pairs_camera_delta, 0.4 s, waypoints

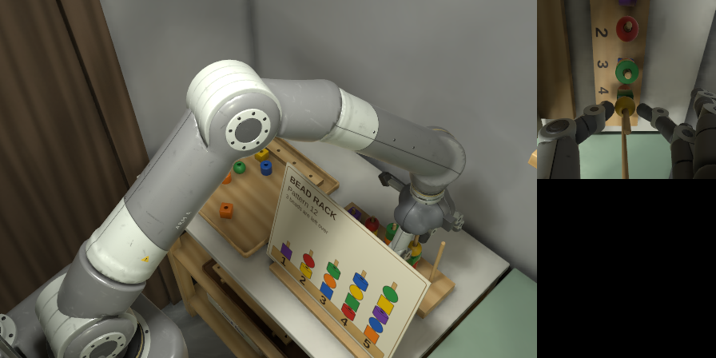R 302 131 1171, 9 61 79, 75 -56 35, 32, tips 0 -30 176, 30 99 175, 0 25 178, -30 95 176. Base. Camera 1116, -5 -64 -77

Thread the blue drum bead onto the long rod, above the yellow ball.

position x=-3 y=-26 z=-29 grip=+13 thumb thumb_x=+0 thumb_y=-5 thumb_z=+0 index index_x=+0 index_y=+22 index_z=-16 middle middle_x=+0 middle_y=+9 middle_z=+0 ring ring_x=+0 ring_y=+27 ring_z=-17 | base forward=+0 left=+0 turn_left=+0.0
